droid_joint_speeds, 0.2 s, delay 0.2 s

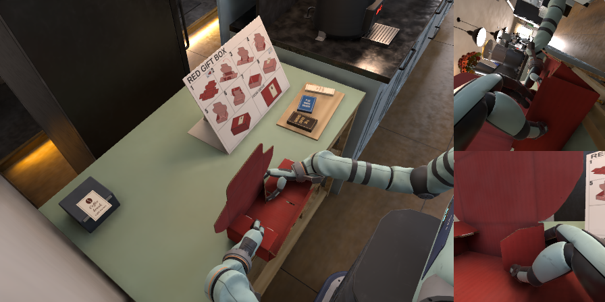R joints 15 12 -17 92 82 -38 2, 495 -21 12, 9 86 -51, 93 11 35, 27, tips 21 23 104, 18 65 105, 4 61 105. L joints 15 18 1 112 102 -95 -47, 437 132 63, 37 -38 -85, 3 92 -40, 36, tips 13 -16 104, 18 -66 106, 3 -63 105. Torso joints 221. Base. Camera 237 406 853, 42 -47 -78, -80 -60 -7

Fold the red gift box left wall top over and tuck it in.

[0.00, 0.00, 0.00, 0.00, 0.00, 0.00, 0.00, 0.62, 0.000, 0.000, 0.000, 0.000, 0.000, 0.000, 0.000, 0.000, 0.000, 0.00, 0.00, 0.00, 0.00, 0.00, 0.00, 0.00, 0.74, 0.000, 0.000, 0.000, -0.001, 0.005, 0.000, 0.000, 0.000, 0.000, 0.000, 0.000, 0.000, 0.00]
